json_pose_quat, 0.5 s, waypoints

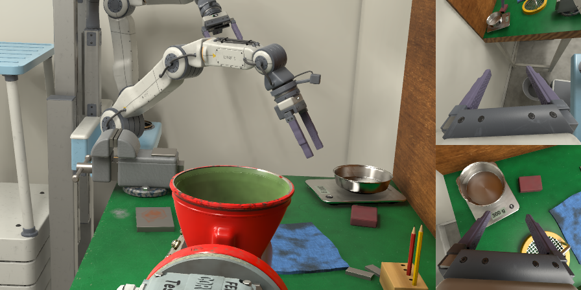R 800 -586 131, 48 -20 -85, -39 -92 0, 80. L 595 -23 287, 39 -64 -66, -92 -28 -27, 80. Camera 552 -2272 596, 1 96 -27, 100 0 4
{"right": {"position": [0.800, -0.586, 0.131], "rotation": [0.054, 0.944, -0.189, 0.264], "gripper": 0.080}, "left": {"position": [0.595, -0.023, 0.287], "rotation": [0.132, 0.699, -0.584, 0.392], "gripper": 0.080}}

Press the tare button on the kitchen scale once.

{"right": {"position": [0.773, -0.565, 0.156], "rotation": [0.051, 0.943, -0.197, 0.263]}}
